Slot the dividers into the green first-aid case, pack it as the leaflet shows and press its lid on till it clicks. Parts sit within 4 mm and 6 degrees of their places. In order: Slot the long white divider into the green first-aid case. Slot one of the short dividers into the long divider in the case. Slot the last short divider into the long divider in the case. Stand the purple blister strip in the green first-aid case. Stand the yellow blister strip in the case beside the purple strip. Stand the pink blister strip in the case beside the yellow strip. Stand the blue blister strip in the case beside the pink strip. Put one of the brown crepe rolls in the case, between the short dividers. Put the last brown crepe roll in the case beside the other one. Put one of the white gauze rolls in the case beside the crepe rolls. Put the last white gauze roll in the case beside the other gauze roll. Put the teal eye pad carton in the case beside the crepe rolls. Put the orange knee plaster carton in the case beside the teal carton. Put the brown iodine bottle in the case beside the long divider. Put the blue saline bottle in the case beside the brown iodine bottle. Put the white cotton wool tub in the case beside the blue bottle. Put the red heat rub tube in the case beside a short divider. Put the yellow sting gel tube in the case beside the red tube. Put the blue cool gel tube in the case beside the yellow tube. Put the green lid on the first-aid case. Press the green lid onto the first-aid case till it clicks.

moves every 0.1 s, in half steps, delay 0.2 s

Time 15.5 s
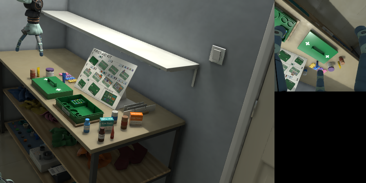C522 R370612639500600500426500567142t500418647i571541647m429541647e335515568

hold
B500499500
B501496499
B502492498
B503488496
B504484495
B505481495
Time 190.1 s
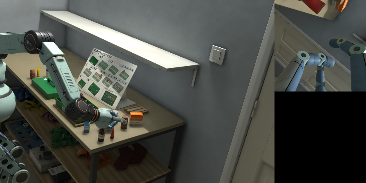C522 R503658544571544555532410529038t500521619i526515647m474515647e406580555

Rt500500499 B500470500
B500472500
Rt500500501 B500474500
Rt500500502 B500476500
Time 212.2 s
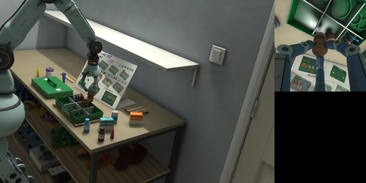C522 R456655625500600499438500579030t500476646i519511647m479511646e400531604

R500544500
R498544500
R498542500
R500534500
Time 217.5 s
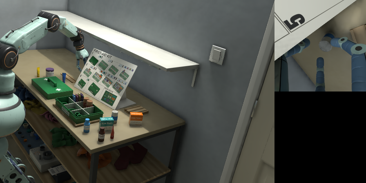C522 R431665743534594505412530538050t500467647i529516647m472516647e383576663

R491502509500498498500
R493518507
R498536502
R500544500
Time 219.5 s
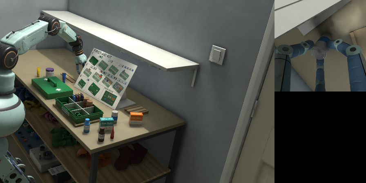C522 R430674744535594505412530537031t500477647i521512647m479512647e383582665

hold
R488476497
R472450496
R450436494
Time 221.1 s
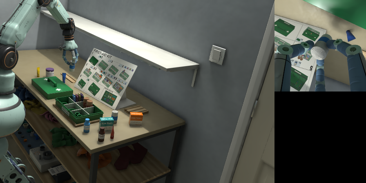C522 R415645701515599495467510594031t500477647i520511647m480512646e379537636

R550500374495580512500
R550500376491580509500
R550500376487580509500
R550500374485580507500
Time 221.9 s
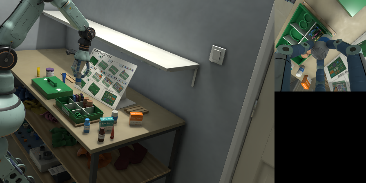C522 R435645646487597480573523565031t500477647i520511647m480512646e392531615

R535528413482552501500
R522538448488530499500
R508540479492514499500t500504498i494496497m505497498
R500526496
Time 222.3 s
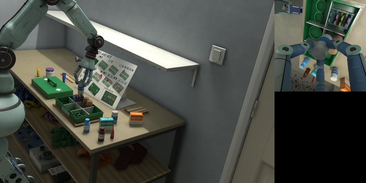C522 R442649628478595476591529531031t500477647i520511647m480512646e398533611

R500510500
hold
hold
R500522498502500498500
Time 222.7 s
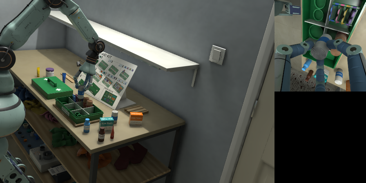C522 R442654627477594475592529527031t500477646i521511647m479512646e402536612

R500544498506500496500
R500552498
R498552500t500505498i493496497m506497498
R498552500t500505499i494497498
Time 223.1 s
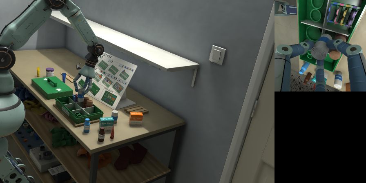C522 R442662627479595477592527528031t500477646i521511647m479512646e405538613

R500548500m505497498
R500538500i494496498
R500528500
R500516500
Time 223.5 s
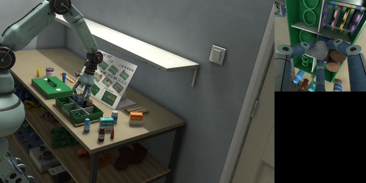C522 R442672627479595477592527528031t500477647i521512647m479512646e409544616

hold
hold
hold
Rt500498499i501501500m499501501
Rm498501501
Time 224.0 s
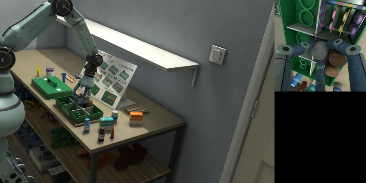C522 R442674627479595477592527528031t500477647i521511647m479512646e410545617

Rt500497499
Rt500497500
Rt500496501
Rt500498501
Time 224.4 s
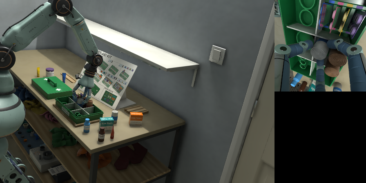C522 R442674627479595477592527528035t500474646i522512647m478513647e410545617

hold
hold
Ri501501500
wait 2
R500476500
R506450498500502498500
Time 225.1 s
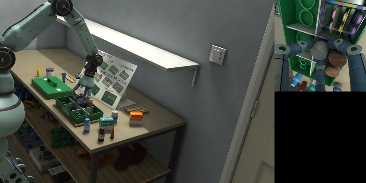C522 R442674627479595477592527528037t500471647i522512647m477513647e410545617

R527436488500514496500
R552438476500530494500
R579454462503544492500
R598474454503554490500
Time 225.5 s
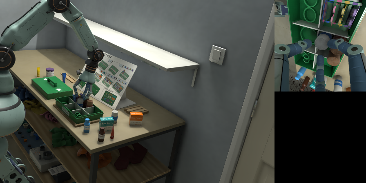C522 R446663625479596479594525521038t500471647i522513647m477513647e407539611

R607492448503560492500
R609498449503562492500
R607502448502562494500
R602504450502560494500
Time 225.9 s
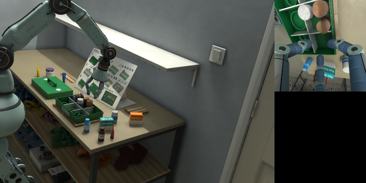C522 R464658617479597489597520487038t500471647i522513647m477513647e414543605

R594510455502554496500
R581516462502546498500
R554524476500530498500
R527528488500516498500
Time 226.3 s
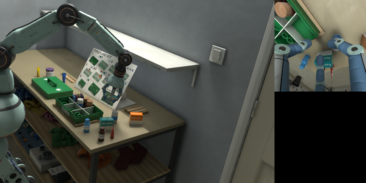C522 R489659605479598501580518443038t500471647i522513647m477513647e429557595

R510520495
hold
R500500500500500500500
hold
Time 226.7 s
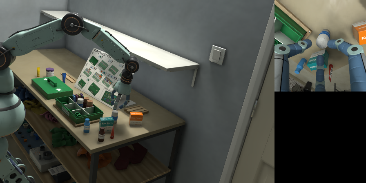C522 R495664603480598504573518434038t500471647i522513647m477513647e432562594

hold
R496510500t500496500i506503500m494503500
R494520500
R496528500
R498532500
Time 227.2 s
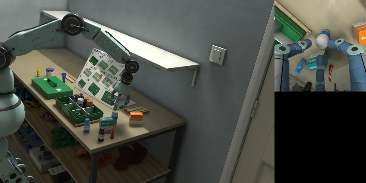C522 R494665603479598504573518434043t500469647i525514647m475514647e432562594

R498534500
R500530500
R500516500m500500499
R500504500
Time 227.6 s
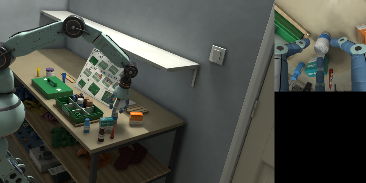C522 R494672603479598504573518434049t500467647i528516647m472516647e434566594

hold
hold
Rt500505500i495497500m504498500
hold
Rt500505500i495497500m504498500
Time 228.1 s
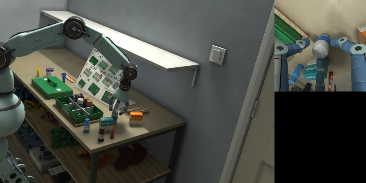C522 R494673603480598504573518434047t500469647i527515647m472515646e434566594

Rt500505500i495497500m504498500
Rt500505500i495497500m504498500
Rt500505500i495497500m504498500
Rt500505500i495497500m504498500
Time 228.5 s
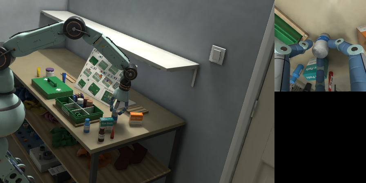C522 R494673603480598504573518434034t500476647i521512647m477513646e434566594

Rt500502499i496498498m503499499
Rt500505497i492496496m507496497
Rt500506497i491495495m509495496
hold
hold
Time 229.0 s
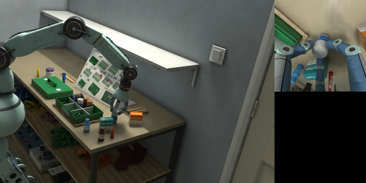C522 R494673603480598504573518434030t500477646i519511647m479512647e434566594

R500476500m508496497
R500450500500502500500
R494428502500504500500
R484416505500508500500
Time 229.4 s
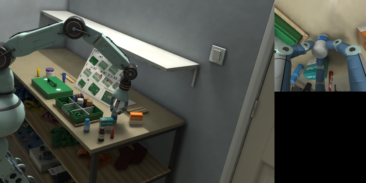C522 R494670603480598504573518434030t500477646i519511647m479512646e432563594

R461418515498520498500
R436432523498532498500
R413454531498544500500
R399474536498552500500
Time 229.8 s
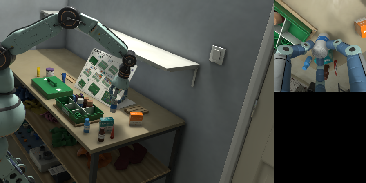C522 R488653605482598506565517426030t500477646i519511647m479512646e422548594

R393488537498554500500
R395498536498552502500
R401506534498550502500
R413512529500544502500
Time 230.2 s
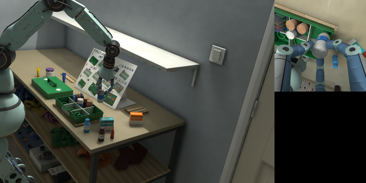C522 R466648613486598511533515407030t500477646i519511647m479512646e405533596

R442520521500530502500
R469526512500516502500
R488518503
R498506500
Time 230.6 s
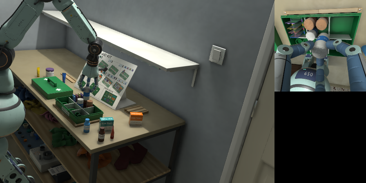C522 R450651619489598514506514401030t500477646i519511647m479512646e398529598

hold
hold
R500522500502500502500
R500546500
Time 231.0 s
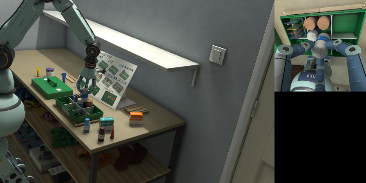C522 R449653619488598514505515401030t500477646i519511647m479512646e398529598

R500554500
R500550500
R498548500
R498546500
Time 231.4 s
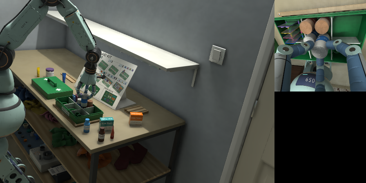C522 R449664619487598515504515401030t500477646i519511647m479512646e405534599

R500538500
R500528500
R500516500
Ri492496497m508495496
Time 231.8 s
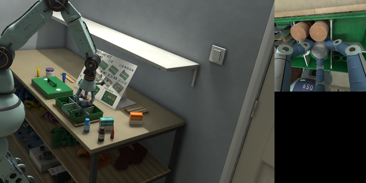C522 R449672619487598515504515401030t500477646i519511647m479512646e410538601

hold
hold
Rt500497499i502501499m498501499
hold
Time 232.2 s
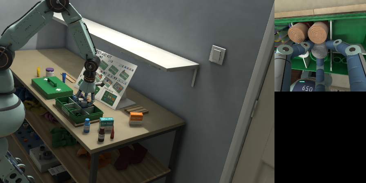C522 R449673619487598515504516401030t500477646i519511647m479512646e411539601

Rm498502499
Rt500497500i503502500m497502500
Rt500498501i502501501m497502501
Rt500499501
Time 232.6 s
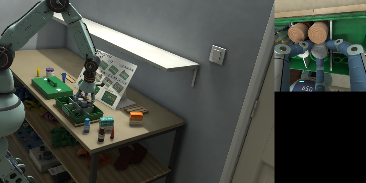C522 R449673619487598515504515401036t500474645i521512646m476514645e411539601

hold
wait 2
R502472498
R509444493500498500500
R529434468498494496500
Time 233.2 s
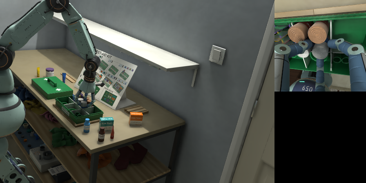C522 R449672619487598515504515401039t500473646i523513647m474515646e410538600

R553446442495490494500
R573464420493484491500
R583484410493482491500
R586496407491482489500
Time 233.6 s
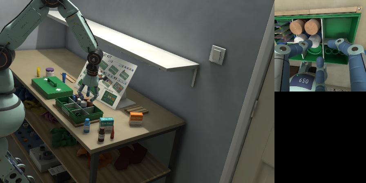C522 R458659610490599512511513401039t500473646i523513647m474515646e407534595

R586502405489482489500
R580508410491482491500
R571514421491484491500
R551524446493488493500
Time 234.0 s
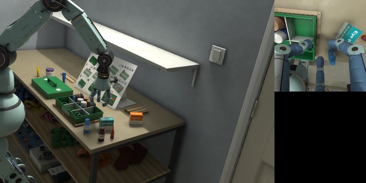C522 R476658589496600505525505403039t500473646i523513647m474515646e415540587

R528528470496494496500
R511520489
R502508498
hold
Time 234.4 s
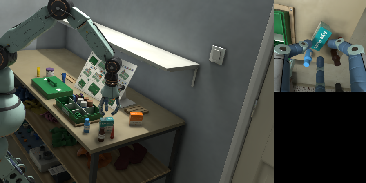C522 R486663578499600501532501405039t500473646i523513647m474515646e420545584

hold
R500504500t500487501i512507500m491505501
R498508498t500484501i515509500m488507501
R498510498498500500500t500486500m490506500
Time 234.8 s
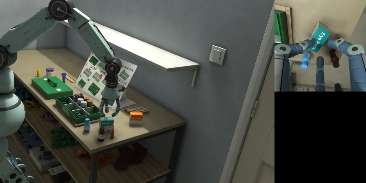C522 R486664578500600501532501405039t500473646i523513647m474515646e420545584

R498514500
R498522500
R498530498
R500534500
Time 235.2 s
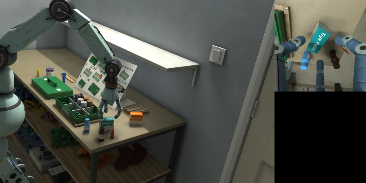C522 R485666578500600500532500405069t500457647i537521647m463521647e421546584

R500530500
R500518500
R500506500500502498500
hold
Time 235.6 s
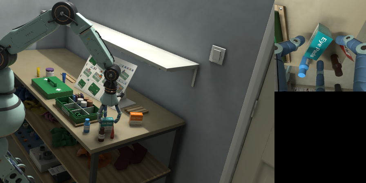C522 R485673578500600500532500405071t500456647i538522647m463521646e424549584

R500500500500500500500
R500500500t500505500i495498500m504498500
hold
Rt500505500i495497500m504498500
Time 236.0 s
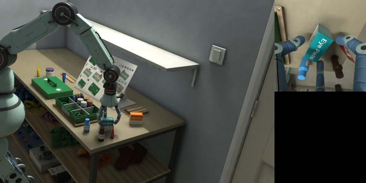C522 R485673578500600500531500405069t500457647i537521647m463521646e424550584

Rt500505500i495497500m504498500
Rt500505500i495497500m504498500
Rt500505500i495497500m504498500
Rt500505500i495497500m504498500
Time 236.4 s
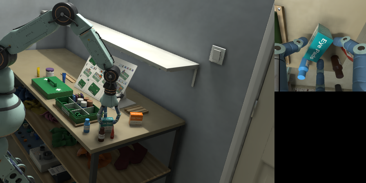C522 R485673578500600500531500405056t500464647i531518647m468519646e424550584

Rt500505500i495497500m504498500
Rt500505500i495497500m504497500
Rt500501500i495497500m504497500
Ri500500499m504497500
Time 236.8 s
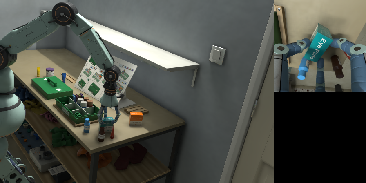C522 R485673578500600500531500405046t500469647i526515647m472517647e424550584

Rm504497500
Rm505497500
Ri501500500
Rm505496499
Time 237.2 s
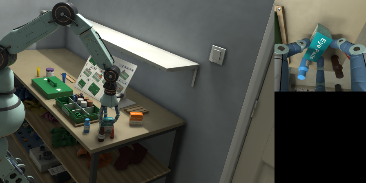C522 R485673578500600500531500405044t500468647i525515646m475515647e424550584

Rm505496499
Rm505496499
Rm501498499
Rt500506498i496497499m504496498
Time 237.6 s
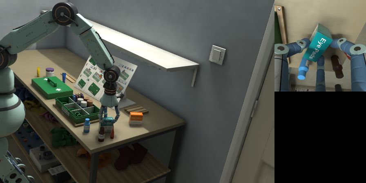C522 R485673578500600500531500405042t500468647i526515646m479514647e424550584

Rt500509497i491495497m508494496
Ri492495497
Ri495496498m508493497
Ri498497499m505493497
hold
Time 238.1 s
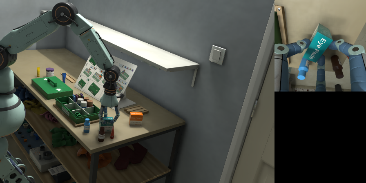C522 R485673578500600500531500405036t500469647i521514645m482514646e424550584

hold
R500474500i499496500m504492498
R500448502
R496426506500506500500
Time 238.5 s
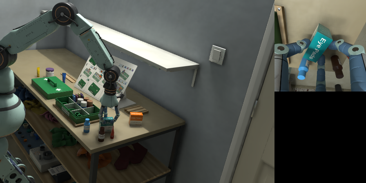C522 R485673578500600500531500405036t500469647i521514645m482513646e424550584

R491416515500518500500
R477422536500540500500i499496499m503491497
R463436557502562500500
R456458571502574500500
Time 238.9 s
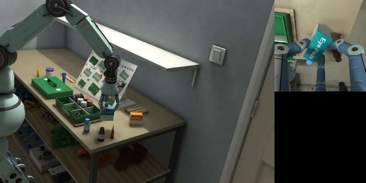C522 R484656580501600500521500402036t500469647i521513646m482513646e417541585

R454480575502578500500
R454496577502582500500
R452506576504584500500
R454520571504576500500i500496499m503492498
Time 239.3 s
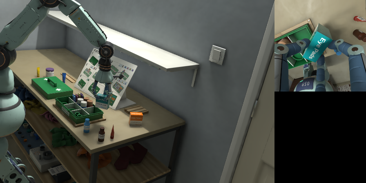C522 R473649598501600501459501409036t500468647i521513646m481512646e405532593

R461532561502566500500
R477538536502542502500
R491538513502518502500
R498524502
